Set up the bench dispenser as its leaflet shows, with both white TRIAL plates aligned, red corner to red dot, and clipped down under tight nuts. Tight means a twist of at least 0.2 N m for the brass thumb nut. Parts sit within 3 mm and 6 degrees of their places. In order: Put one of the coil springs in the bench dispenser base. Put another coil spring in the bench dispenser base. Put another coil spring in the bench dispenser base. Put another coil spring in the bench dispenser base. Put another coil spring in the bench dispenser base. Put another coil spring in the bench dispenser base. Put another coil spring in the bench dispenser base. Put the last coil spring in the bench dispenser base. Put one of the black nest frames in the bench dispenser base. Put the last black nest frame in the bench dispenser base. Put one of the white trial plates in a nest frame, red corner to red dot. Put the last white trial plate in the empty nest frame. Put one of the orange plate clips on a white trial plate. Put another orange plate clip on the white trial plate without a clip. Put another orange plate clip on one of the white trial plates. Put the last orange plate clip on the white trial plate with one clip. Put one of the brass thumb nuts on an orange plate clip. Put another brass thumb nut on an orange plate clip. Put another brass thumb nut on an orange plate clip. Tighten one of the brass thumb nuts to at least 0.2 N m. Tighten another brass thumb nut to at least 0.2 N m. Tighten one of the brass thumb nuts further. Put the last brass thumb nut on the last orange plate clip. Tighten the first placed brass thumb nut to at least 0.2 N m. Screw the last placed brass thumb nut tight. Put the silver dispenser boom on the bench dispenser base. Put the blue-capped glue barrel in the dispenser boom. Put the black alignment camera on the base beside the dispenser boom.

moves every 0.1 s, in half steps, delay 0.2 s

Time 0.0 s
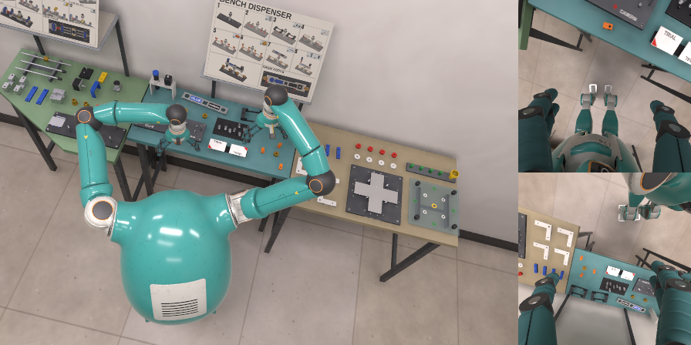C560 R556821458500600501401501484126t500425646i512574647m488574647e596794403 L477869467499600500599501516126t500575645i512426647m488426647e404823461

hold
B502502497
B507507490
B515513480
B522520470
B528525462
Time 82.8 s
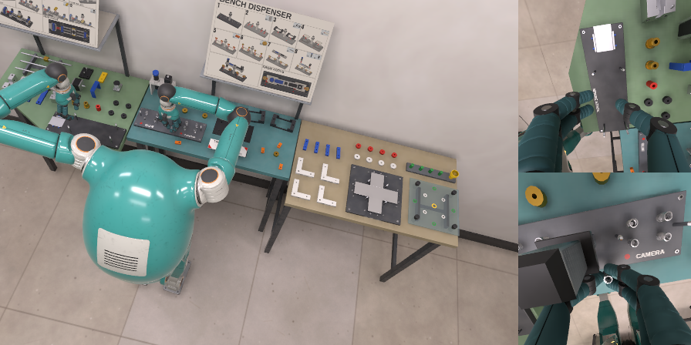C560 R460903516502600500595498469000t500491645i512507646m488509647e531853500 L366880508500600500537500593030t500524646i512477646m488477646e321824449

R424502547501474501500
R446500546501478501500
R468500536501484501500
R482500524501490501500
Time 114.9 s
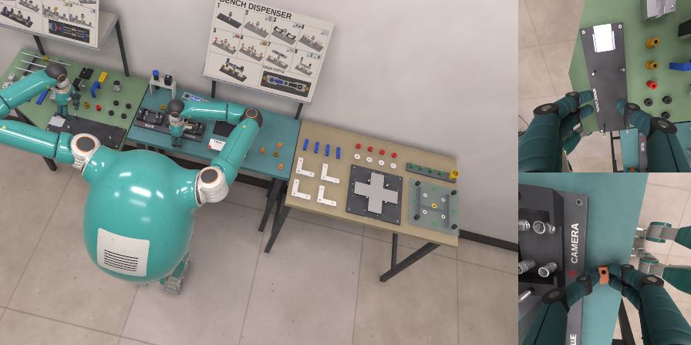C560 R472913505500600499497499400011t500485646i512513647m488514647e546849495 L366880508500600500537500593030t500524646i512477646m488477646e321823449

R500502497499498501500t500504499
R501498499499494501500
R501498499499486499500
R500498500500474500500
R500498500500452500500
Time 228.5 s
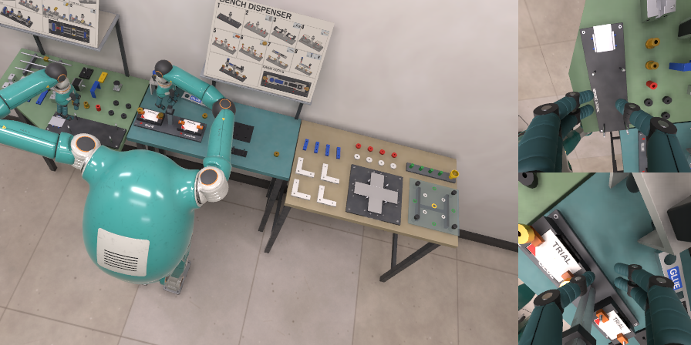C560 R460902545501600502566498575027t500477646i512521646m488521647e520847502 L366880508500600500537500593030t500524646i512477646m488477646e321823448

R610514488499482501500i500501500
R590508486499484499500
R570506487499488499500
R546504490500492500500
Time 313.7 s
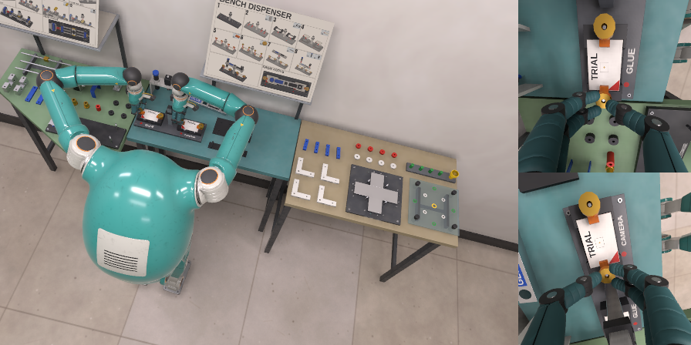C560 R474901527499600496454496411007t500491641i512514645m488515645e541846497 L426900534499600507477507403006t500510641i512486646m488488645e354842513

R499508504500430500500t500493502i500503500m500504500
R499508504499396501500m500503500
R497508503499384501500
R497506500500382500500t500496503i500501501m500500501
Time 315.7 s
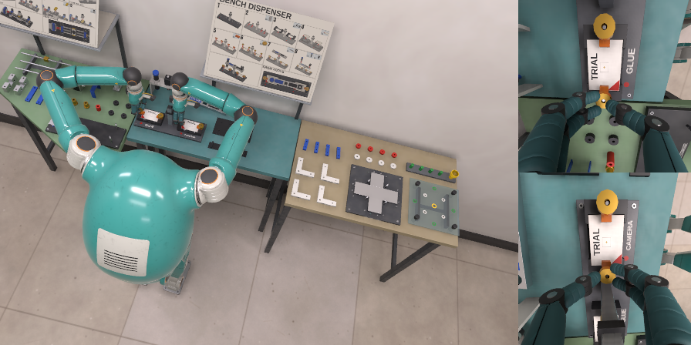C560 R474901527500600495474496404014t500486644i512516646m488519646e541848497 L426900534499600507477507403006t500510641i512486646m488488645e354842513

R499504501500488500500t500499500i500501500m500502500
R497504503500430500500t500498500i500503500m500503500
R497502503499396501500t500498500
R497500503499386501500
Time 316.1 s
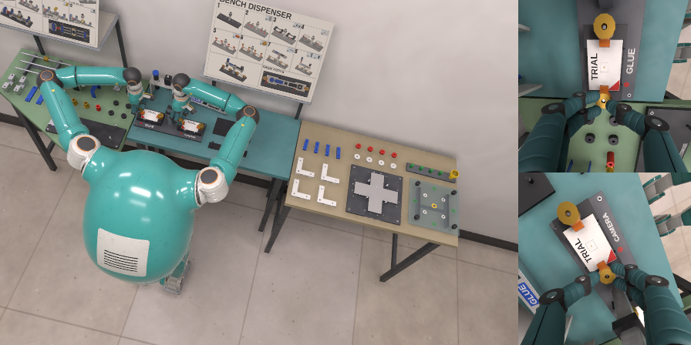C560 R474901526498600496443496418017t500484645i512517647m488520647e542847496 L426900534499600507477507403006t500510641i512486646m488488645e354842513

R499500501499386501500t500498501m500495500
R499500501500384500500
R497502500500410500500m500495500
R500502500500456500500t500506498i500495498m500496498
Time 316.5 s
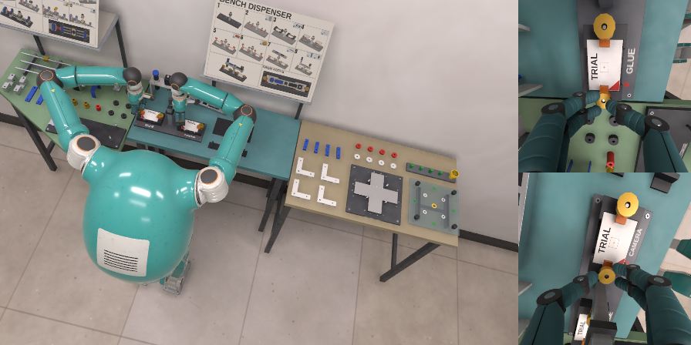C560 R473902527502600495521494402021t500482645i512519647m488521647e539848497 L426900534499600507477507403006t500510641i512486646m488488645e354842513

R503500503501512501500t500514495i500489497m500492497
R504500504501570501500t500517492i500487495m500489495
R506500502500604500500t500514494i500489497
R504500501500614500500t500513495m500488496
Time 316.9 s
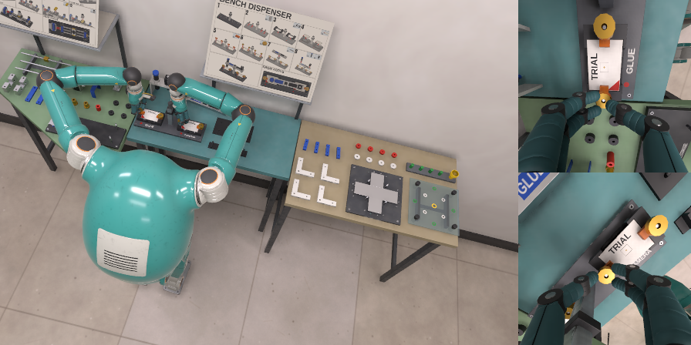C560 R473902527504600496553495415016t500484645i512517646m488517646e538848498 L426900534499600507477507403006t500510641i512486646m488488645e354842513

R504500501500614500500t500511496e512492495
R506502500500614500500i500491497m500489496
R503502500500590500500t500506498i500495498m500494498
R501502501500546500500t500500499i500500499m500500499
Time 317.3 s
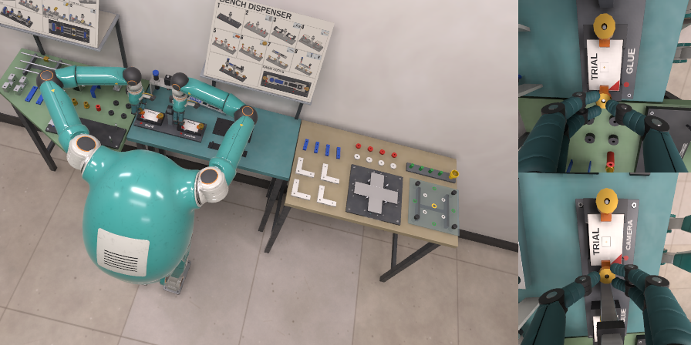C560 R473902527499600495474495404014t500485644i512516646m488517646e541847497 L426900534499600507477507403006t500510641i512486646m488488645e354842513

R500500503500488500500t500499500i500501500m500502500
R500500503500430500500t500498500i500502500m500503500
R497500503500396500500t500498500
R499502501500386500500i500501500
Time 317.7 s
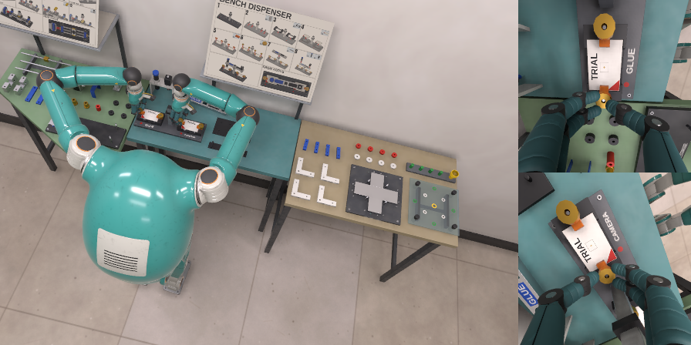C560 R474902527498600496443495418018t500484645i512518646m488519646e542847496 L426900534499600507477507403006t500510641i512486646m488488645e354842513

R499502501499386501500t500503500i500498500m500498500
R497502500499386501500t500512496i500491497m500490497
R499502499500410500500t500521491i500484494m500483494
R500500500500454500500t500521489i500483493m500482493
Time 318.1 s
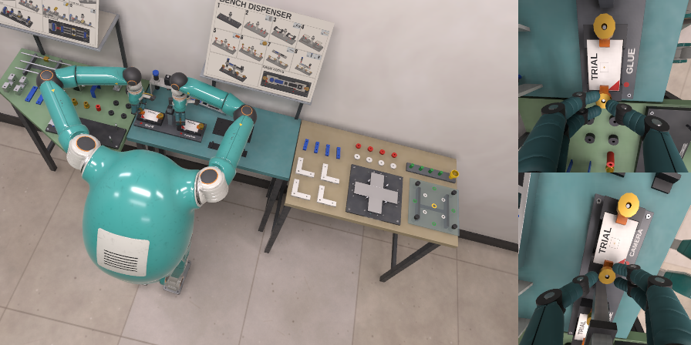C560 R473902527502600495521495402020t500482645i512519646m488521646e539848497 L426900534499600507477507403006t500510641i512486646m488488645e354842513

R503502500500512500500t500519491i500487495m500484494
R503504500500570500500t500514494i500491497m500488496
R504506501500606500500t500508497m500490497
R503506500500616500500t500506498i500493498m500491498
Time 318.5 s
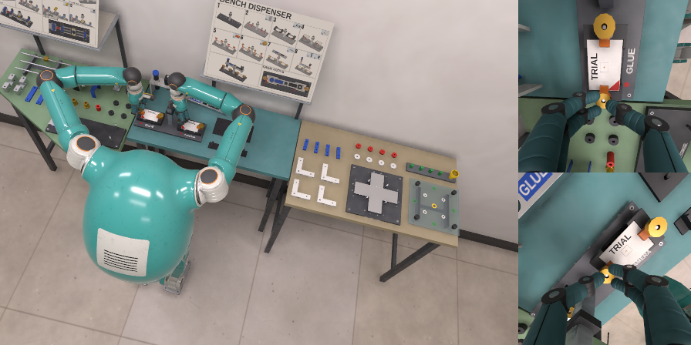C560 R473901527504600496554495416006t500491641i512513644m488516645e538847498 L426900534499600507477507403006t500510641i512486646m488488645e354842513

R503506500500616500500t500504499i500494499m500492498
R503506500500618500500t500502499i500496499m500494498e511496496
R501506501500592500500t500501500i500497499m500495499
R500506503499548501500t500496502i500501500m500499500
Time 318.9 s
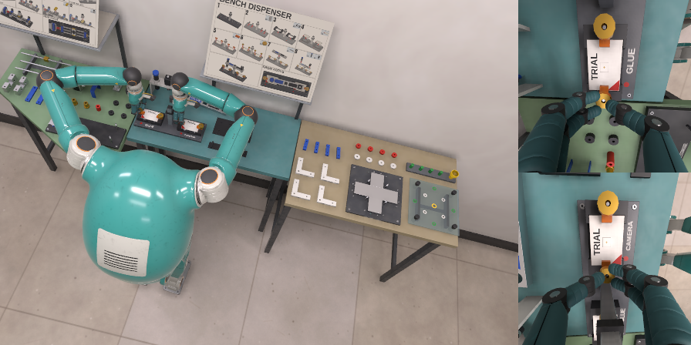C560 R474901527500600496475496403006t500491642i512513645m488516646e541848497 L426900534499600507477507403006t500510641i512486646m488488645e354842513

R499506504499498501500t500489503i500506501m500503501
R499508504500450500500t500487504i500508502m500504501
R499508504500420500500t500485504i500508502m500505501
R497506503499412501500t500488503i500504501
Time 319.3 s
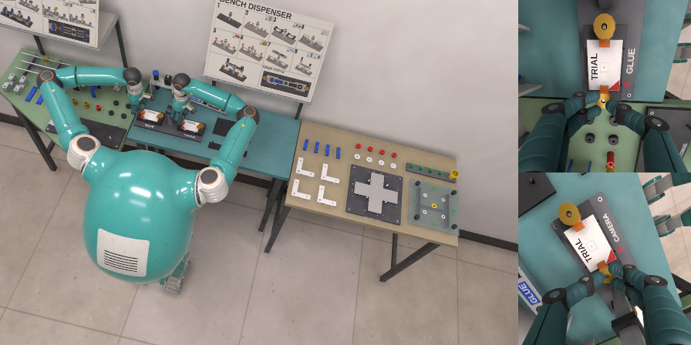C560 R474901526498600496442495418008t500491642i512514645m488517646e542847496 L426900534499600507477507403006t500510641i512486646m488488645e354842513

R499502501499410501500t500502499i500497499m500497499
R499500501500410500500t500515495i500489497m500489497
R500500500500430500500t500526490i500482494m500482494
R501500501500464500500t500528486i500479491m500478491
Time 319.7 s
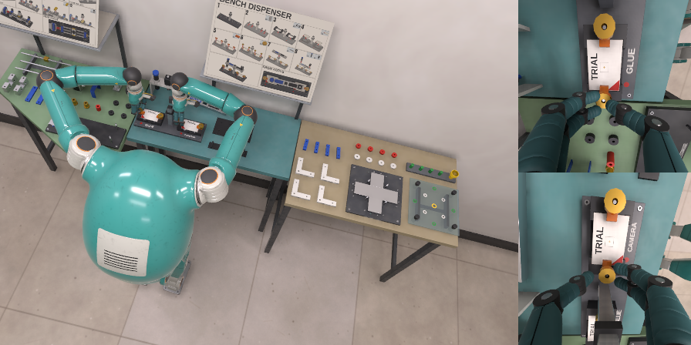C560 R473902527501600495503495400027t500476646i512520647m488521647e540848497 L426900534499600507477507403006t500510641i512486646m488488645e354842513

R503500503500512500500t500521490i500482493m500482493
R504504501500562500500t500513494i500487495m500485495
R504506501500594500500t500508497i500490496m500489496
R504506501500602500500t500505498i500493497m500492497
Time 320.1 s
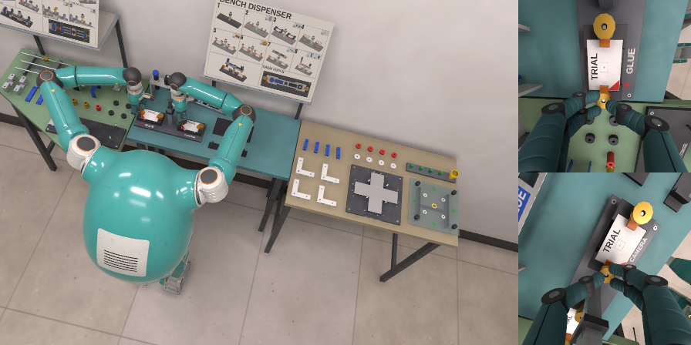C560 R473901527502600496529495404005t500491641i512513645m488515645e539847498 L426900534499600507477507403006t500510641i512486646m488488645e354842513

R504506501500582500500t500504499i500494498m500493498
R501508501500546500500t500497501i500499500m500498499
R499508501500492500500t500490503i500506501m500503500
R497508503499434501500t500487504i500509502m500505501e492498503
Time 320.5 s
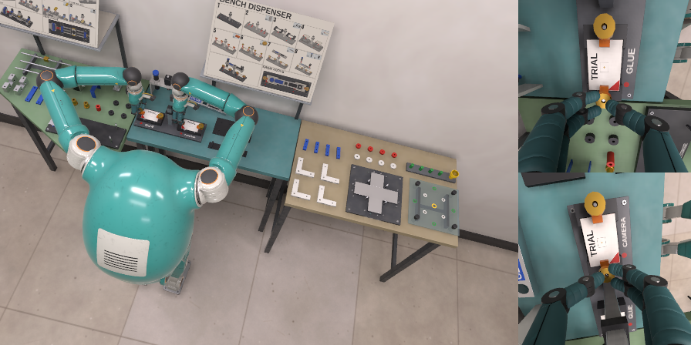C560 R474901527499600496465496406006t500491642i512513645m488516646e541848497 L426900534499600507477507403006t500510641i512486646m488488645e354842513

R496508504497398500500t500485504m500506501e489498504
R497506503497388500500t500488503m500505501e485500505
R499502501500412500500t500496501
R500502500501458501500t500501500m500501500
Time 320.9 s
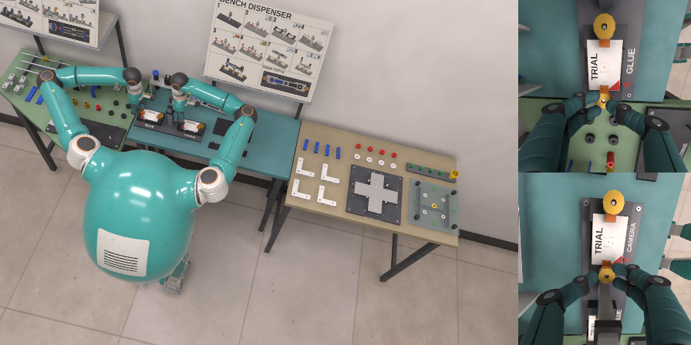C560 R473902527501600495504495400022t500480645i512519647m488520646e540847497 L426900534499600507477507403006t500510641i512486646m488488645e354842513

R500500500m500499500
hold
hold
R501500499t500505500i500494500m500495500
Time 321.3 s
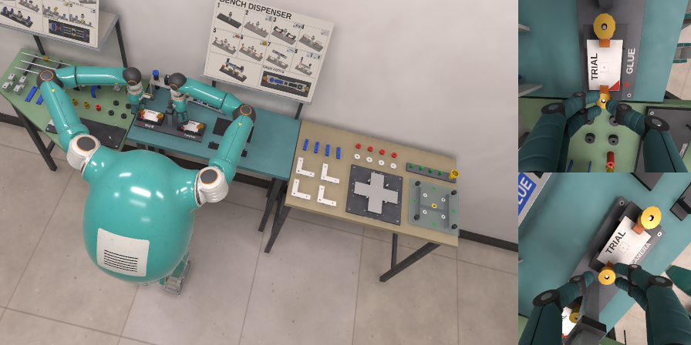C560 R473902527503600496543495410027t500477646i512521647m488521647e539847498 L426900534499600507477507403006t500510641i512486646m488488645e354842513

R500502497
R499502499499498501500t500505500i500494500m500495500
R500502500t500505500i500494500m500499500
R501500501500498500500t500506498i500494498m500496499
R501502501500502500500t500517492i500486494m500487495
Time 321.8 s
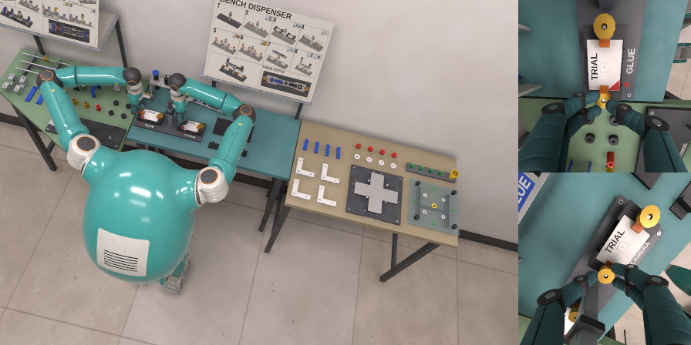C560 R473902526503600496543495410019t500482646i512517647m488518647e539847498 L426900534499600507477507403006t500510641i512486646m488488645e354842513

R500502500499526499500t500527485i500478489m500478490
R500500500499554499500t500528484i500476488m500477489
R500500500500566500500t500528484m500477490
R500500500501568501500
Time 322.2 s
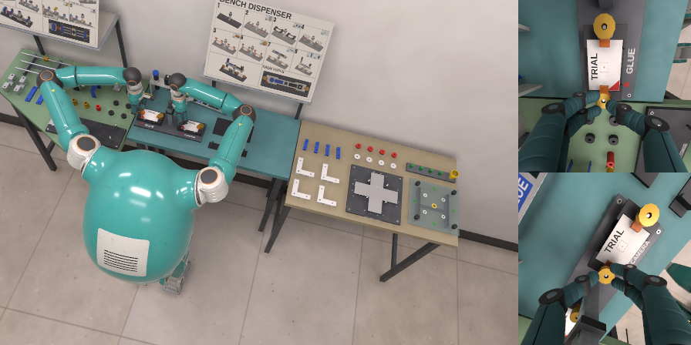C560 R473902527503600495531494405014t500484645i512515647m488516646e539847498 L426900534499600507477507403006t500510641i512486646m488488645e354842513

R497500500500568500500t500527485i500479490
R496504499500564500500t500523488i500480491m500476489
R496506502501540501500m500480491
Rt500520489i500481491m500479491
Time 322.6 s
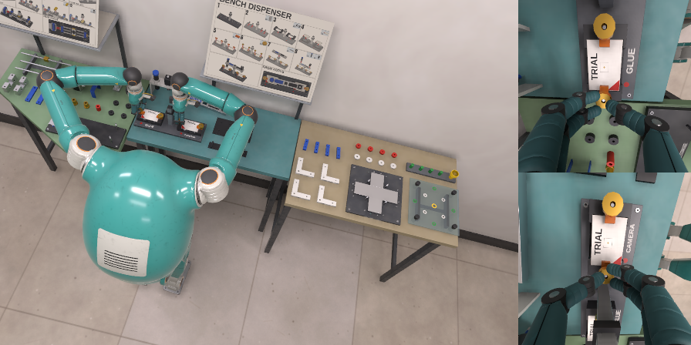C560 R474901526501600495487495401005t500491642i512511645m488515646e540847497 L426900534499600507477507403006t500510641i512486646m488488645e354842513

R495508503499504501500i500481490
hold
hold
R495508503501530501500
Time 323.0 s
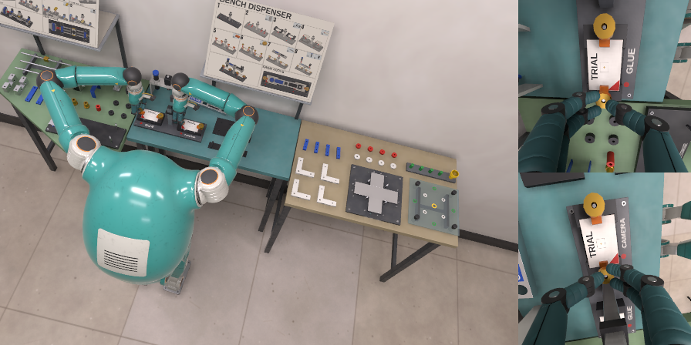C560 R474901526500600495471495405005t500491642i512510646m488515646e541847497 L426900534499600507477507403006t500510641i512486646m488488645e354842513

R495508503501552501500
R496508504499538501500
R495508506499516501500
hold
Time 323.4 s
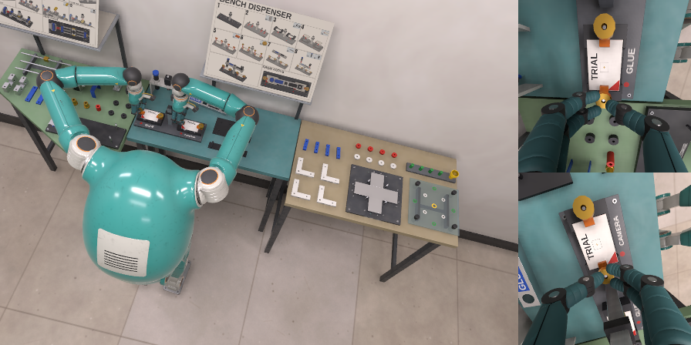C560 R474901526499600496454496411005t500491642i512510646m488515646e542847496 L426900534499600507477507403006t500510641i512486646m488488645e354842513

hold
R496508504t500518490i500484491m500481491 L506508500499502499500t500484492i500518492m500516492
R497506503t500506497i500495496m500491496 L503508500t500495498i500508496m500506497
R497504503500502503500t500492502i500507500m500502500 L503506500t500508503i500497500m500494500
R497500503499500501500t500486504i500512501m500507501 L503502500499500499500t500513504i500493501m500490501
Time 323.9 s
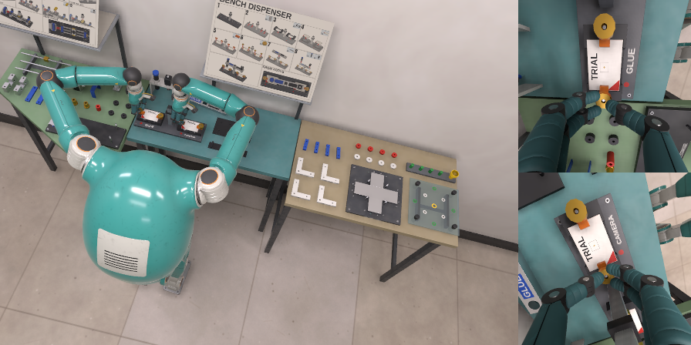C560 R474901526499600496449495414005t500491642i512510646m488515646e542847496 L426900534499600507477507403006t500510641i512486646m488488645e354842513

R499490501t500484504i500513501m500508501 L501492499499498499500t500515505i500491502m500489502
R503484497500498500500t500485503i500509501m500506501 L494478498500492500500t500514504i500494501e494484495
R517490483501488501500t500495501i500503501m500502501 L478468491501468499500t500504501m500497500e482476484
R538504467501476501500t500501500 L459470480500440497500e461476471
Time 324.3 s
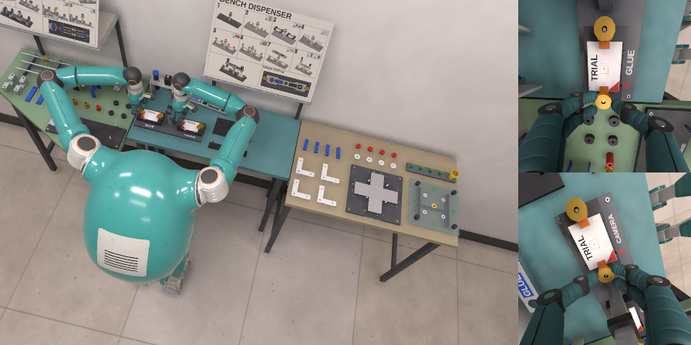C560 R474900526498600495449495414023t500480645i512519646m488520646e542847496 L427900534500600506478506403023t500520645i512480646m488480646e354842513

R557514451501458501500 L443474474498418496500t500498499e451472456
R567510442501440501500 L433478470497402495500
R572480446501426501500 L427480468497396495500t500499500
R571454453503414503500 L427480468498394496500t500499500
